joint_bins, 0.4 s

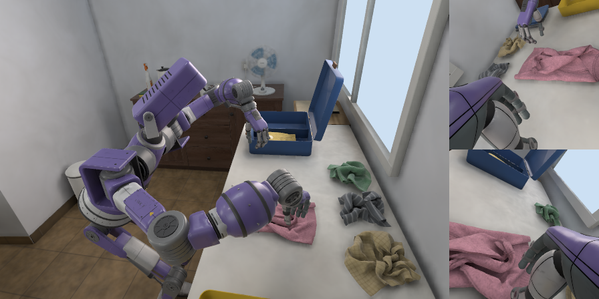R joints 123 40 -76 78 104 -69 -30, 619 -124 92, 0 1 -100, 41 91 1, 30, tips 15 24 124, 21 69 125, 4 70 125, -12 70 121. L joints 146 66 -85 118 101 -79 17, 461 199 173, -11 8 -99, -78 61 14, 30, tips 15 -24 124, 21 -70 125, 4 -69 125, -12 -70 122. Torso joints 284. Base. Camera 589 -750 690, -23 84 -49, 97 22 -7

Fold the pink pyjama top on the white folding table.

128 134 129 125 139 119 107 80 128 128 128 128 128 128 128 128 128 128 128 128 128 128 128 128 128 128 128 81 128 128 128 128 128 128 128 128 128 128 128 128 128 128 128 128
